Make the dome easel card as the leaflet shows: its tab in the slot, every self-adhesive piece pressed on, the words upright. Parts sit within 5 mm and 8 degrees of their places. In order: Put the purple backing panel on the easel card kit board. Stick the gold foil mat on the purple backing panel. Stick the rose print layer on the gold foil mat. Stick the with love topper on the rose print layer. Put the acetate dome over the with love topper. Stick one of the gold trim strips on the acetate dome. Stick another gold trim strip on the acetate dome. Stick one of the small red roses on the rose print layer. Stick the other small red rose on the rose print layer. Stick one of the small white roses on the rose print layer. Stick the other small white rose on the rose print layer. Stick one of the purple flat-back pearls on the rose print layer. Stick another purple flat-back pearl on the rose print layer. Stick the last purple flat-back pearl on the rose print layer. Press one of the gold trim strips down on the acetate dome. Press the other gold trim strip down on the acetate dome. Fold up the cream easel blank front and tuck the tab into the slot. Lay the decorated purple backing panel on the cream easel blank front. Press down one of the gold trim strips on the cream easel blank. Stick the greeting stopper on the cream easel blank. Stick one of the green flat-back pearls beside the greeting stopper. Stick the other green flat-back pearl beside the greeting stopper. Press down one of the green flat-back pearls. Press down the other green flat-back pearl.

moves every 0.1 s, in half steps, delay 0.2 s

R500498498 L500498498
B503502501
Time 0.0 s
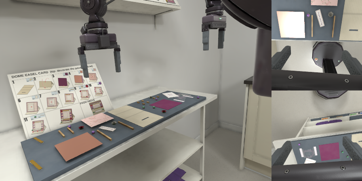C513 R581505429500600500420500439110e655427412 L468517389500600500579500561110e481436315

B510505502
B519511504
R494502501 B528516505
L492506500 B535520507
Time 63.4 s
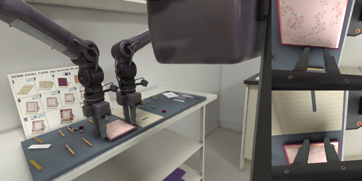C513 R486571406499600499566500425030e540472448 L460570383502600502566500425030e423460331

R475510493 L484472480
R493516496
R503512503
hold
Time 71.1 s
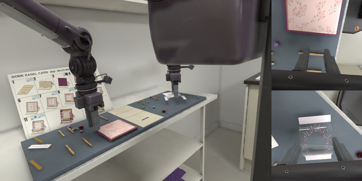C513 R545565463500600500493500400065e613464454 L456562380502600502566500425030e422455323

R490528498
R498510498500500500513
hold
hold
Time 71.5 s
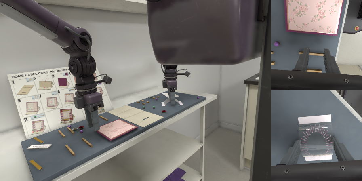C513 R541573464500600500493500400066e606466457 L456562380502600502566500425030e422455323

hold
hold
hold
hold
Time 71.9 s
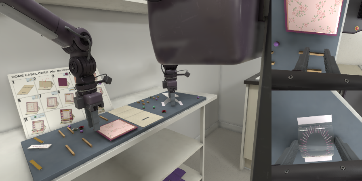C513 R541574464500600500493500400078e605466457 L456562380502600502566500425030e422455323

hold
hold
hold
R500472498
R500446498
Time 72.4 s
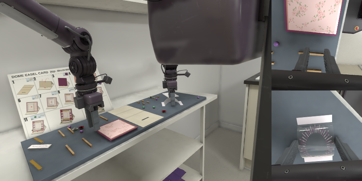C513 R542574464500600500493500400078e605466457 L456562380502600502566500425030e422455323

R502446509500488500500
R502458527500474500472
R503476554500454500500
R504492577500434500500
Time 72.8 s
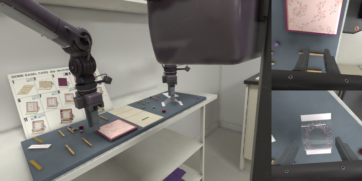C513 R542565465500600500497500400078e608464456 L456562380502600502566500425030e422455323

R506498589502424498500
R505498591502420498500e465484513
R503498591500420500500
R503496591502420500500
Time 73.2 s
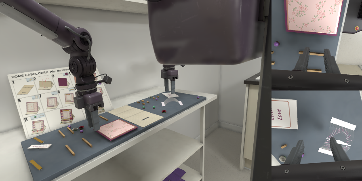C513 R542562481500600500541500409050e606462457 L456562380502600502566500425030e422455323

R506498589502420500500
R505498591502420498500
R503498591502420498500
R504498589502420500500e421518508
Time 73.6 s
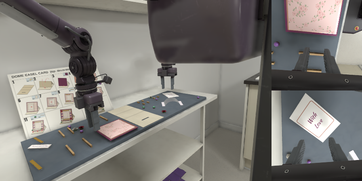C513 R543562502500600500586500449050e596460460 L456562380502600502566500425030e422455324

R504496578502430500500e420534501
R505496562502444500500e418542499
R503496533502466500500
hold
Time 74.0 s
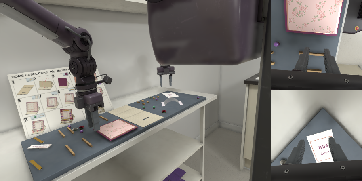C513 R544562522500600500600500505050e580463461 L456562380502600502566500425030e422455323

hold
hold
hold
hold
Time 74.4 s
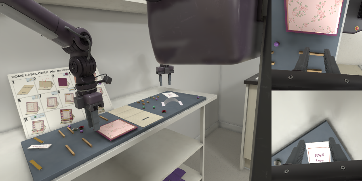C513 R544562527500600501598500520050e574466461 L456562380502600502566500425030e422455323

R501498494
hold
R504496493
hold
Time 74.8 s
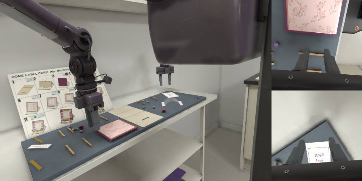C513 R544562527500600501598500520050e575466461 L456562380502600502566500425030e422455323

hold
hold
R500518490
R501538486
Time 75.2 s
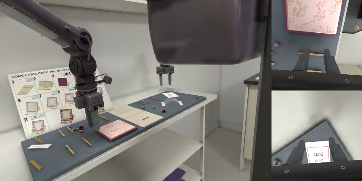C513 R545562526499600501598500520050e575466461 L456562380502600502566500425030e422455323

R503546486
R503546486
R502536490
R501522494
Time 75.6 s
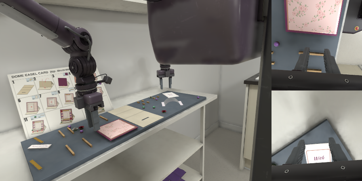C513 R545569525500600501598500520050e575469461 L456562380502600502566500425030e422455323

hold
R501502494
hold
hold
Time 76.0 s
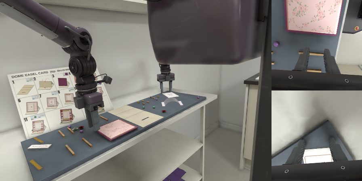C513 R545575524500600501598500520051e573473460 L456562380502600502566500425030e422455323

hold
R502500490500498500500
R501500478500492500500
R500500463500486500500
R500502451500480500500
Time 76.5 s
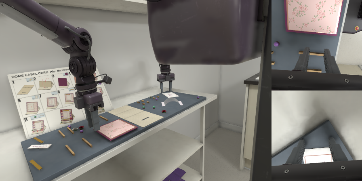C513 R545575524500600501598500521050e574473460 L456562380502600502566500425030e422455323

R499502447500474500500
R500502443498470500500
R501502445498470500500
R503502446498470500500
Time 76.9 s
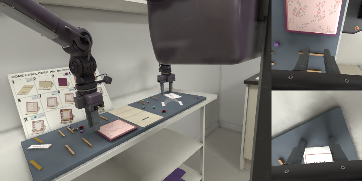C513 R544575515499600502593500538050e584468461 L456562380502600502566500425030e422455323

R505502446498472500500
R510502451500474500500
R511500459500476500500
R505494478500486500500
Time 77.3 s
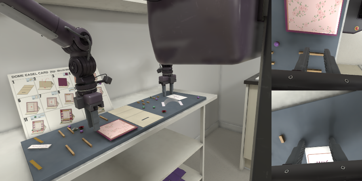C513 R544575504499600501582500557050e592465461 L456562380502600502566500425030e422455323

R497484497
R492470507
R493462503
R498474498
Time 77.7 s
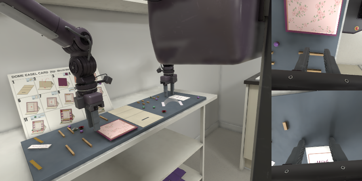C513 R545573501499600501577500564050e596464460 L456562380502600502566500425030e422455323

R500488498
hold
R500498498
R500496498
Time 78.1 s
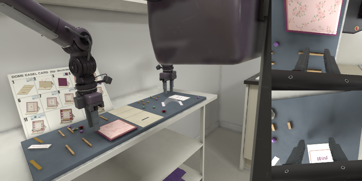C513 R544568501499600501577500564050e596462460 L456562380502600502566500425030e422455323

R496476501
R493456505
R495466503
hold
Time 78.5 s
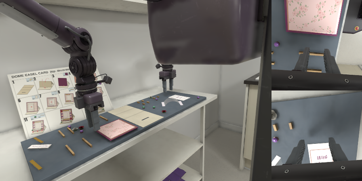C513 R544565502499600501577500564050e597461460 L456562380502600502566500425030e422455323

R501496496
hold
R502502498
R507518495
R513536495
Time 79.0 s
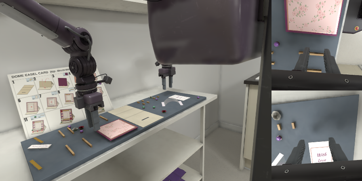C513 R543562502499600501577500564050e597459460 L456562380502600502566500425030e422455323

R515546495
R515546495e485516505
R509536496500500500500 Le500500502
R502522498
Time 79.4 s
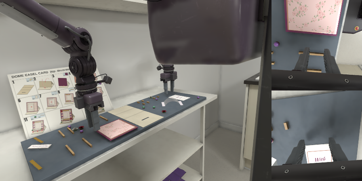C513 R546571502499600501577500564050e597462460 L456562380502600502566500425030e422455323

R501510496
hold
hold
hold
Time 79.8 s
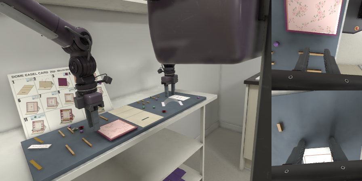C513 R547575502499600501577500564050e596465460 L456562380502600502566500425030e422455323

hold
R501502494
R510500484500498500500e506496501
R518500471e519494496
R529500461500498500500e533494491
R533500458
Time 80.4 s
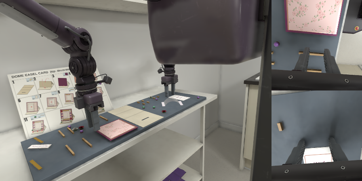C513 R547575501499600501576500565051e596464460 L456562380502600502566500425030e422455323

R535502458
R535502460e540512486
R535502458
R538502455
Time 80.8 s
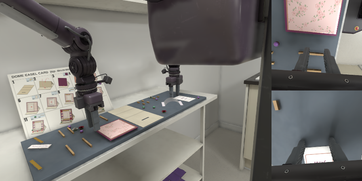C513 R553575494498600502576500565050e606463457 L456562380502600502566500425030e422455323

R538500457
R539502459
R534502464
R529500467
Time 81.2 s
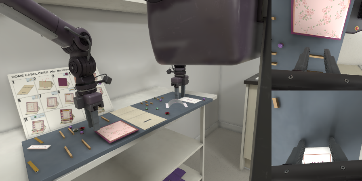C513 R560575485499600502576500565051e616464453 L456562380502600502566500425030e422455323

R516494481
R503484495
R498470498
R496462501
